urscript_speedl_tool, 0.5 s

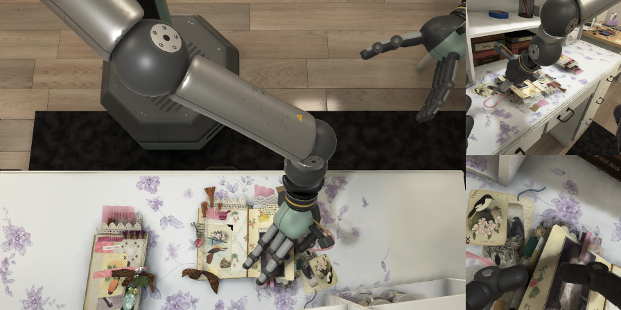R 127 887 1, -1 75 -67, -84 -36 -40, 24, tips 0 -22 129, 23 101 131, 0 20 130, -23 101 131. L 297 686 301, -74 20 -65, -67 -8 74, 126, tips 0 76 145, 23 -74 147, 0 -74 147, -23 -74 147. Camera 929, 0 97 24, 100 0 0

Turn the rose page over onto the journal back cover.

speedl(in_tool([-0.015, 0.008, 0.011, 0.00, 0.00, 0.00]), a=5) # right
rq_move(206) # right
set_thumb([0.000, 0.000, 0.000]) # right
set_index([0.000, 0.000, 0.000]) # right
set_middle([0.000, 0.000, 0.000]) # right
set_ring([0.000, 0.000, 0.000]) # right
speedl(in_tool([0.000, 0.000, 0.000, 0.00, 0.00, 0.00]), a=5) # left
rq_move(0) # left
set_thumb([0.000, 0.000, 0.000]) # left
set_index([0.000, 0.000, 0.000]) # left
set_middle([0.000, 0.000, 0.000]) # left
set_ring([0.000, 0.000, 0.000]) # left
